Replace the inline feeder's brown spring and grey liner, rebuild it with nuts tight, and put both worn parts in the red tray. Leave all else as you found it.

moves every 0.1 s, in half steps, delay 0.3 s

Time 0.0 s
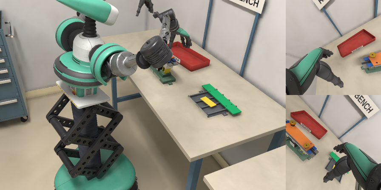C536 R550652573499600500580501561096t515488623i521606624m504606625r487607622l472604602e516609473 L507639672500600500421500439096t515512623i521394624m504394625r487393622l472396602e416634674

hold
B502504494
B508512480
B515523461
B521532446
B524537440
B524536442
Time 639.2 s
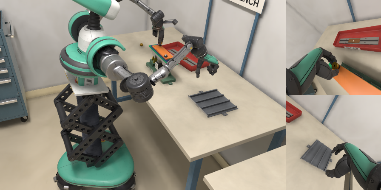C536 R582668534500600500591500541065t515506625i524586626m506587625r490540566l479539559e501646468 L532675642500600499474499403021t516473624i524436626m506438625r490460565l479461559e463606668

L497498499500604500500t499489497l500500498
L497500499500604500500m500506497r500500497l500500498
L499500498498604501500i499507498l500500498e446552556
L499500498498604501500
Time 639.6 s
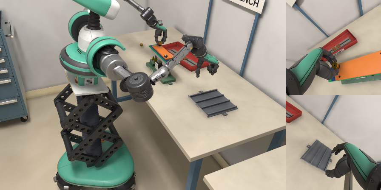C536 R582668534500600500591500541065t515506625i524586626m506587625r490540566l479539559e501646468 L532675642499600500415499447020t516472624i524436625m506438625r490460561l479460555e450609683

L499500498498602501500m499507497r500499498l500499498
L499500496498598501500
L499500498498598501500e517566517
L499500498498600501500r499499499l500499499
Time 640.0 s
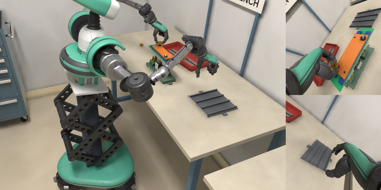C536 R582668534500600500591500541065t515506625i524586626m506587625r490540566l479539559e501646468 L532676642499600501402499518020t515472624i524436625m506437625r490460559l479460553e440618694

L499500498500602500500
L497500499500604500500e563534479
L497500499500606500500i499506498r500499499
L500500500500606500500e581512453
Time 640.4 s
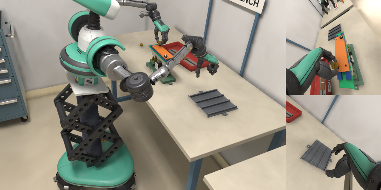C536 R582668534500600500591500541065t515506625i524586626m506587625r490540566l479539559e501646468 L532676642499600500436499577020t515472624i524437625m505438625r490459557l478459551e443631697

L500500500500606500500
L498500501500604500500e580496434
L497500499500590500500
L500498500502568499500
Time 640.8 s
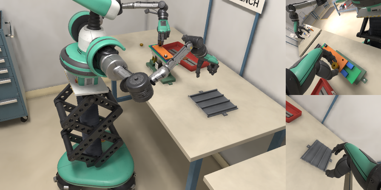C536 R582668534500600500591500541065t515506625i524586626m506587625r490540566l479539559e501646468 L532676642500600500505500600020t515472624i524437625m505438625r490458556l478458551e457637691

L498498501502540499500
hold
hold
hold
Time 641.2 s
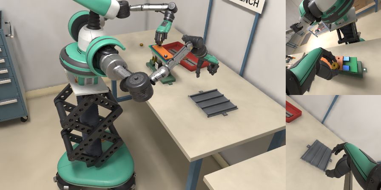C536 R582668534500600500591500541065t515506625i524586626m506587625r490540566l479539559e501646468 L532676641500600500558500581020t516473624i524437625m505439625r490458556l478458551e470637680

hold
hold
Lt499488497i499505499m501505498r500499500
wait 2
L498496501501494502500t499493498i500503499m500504499
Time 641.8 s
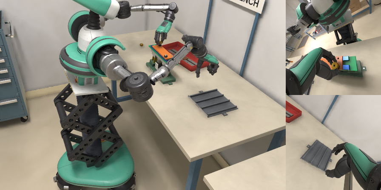C536 R582668534500600500591500541065t515506625i524586626m506587625r490540566l479539559e501646468 L532676641501600500561499579020t515473624i524437625m505439625r490458556l478458551e471637678

L498496501499480503500t500498500i500501500m499501500e490496512
L498498501498446501500t501501500i500499500m499500500
L498498501500412500500t501501500i500498500m500499499e435496562
L499496503500394500500t501502500i500497500m500498500
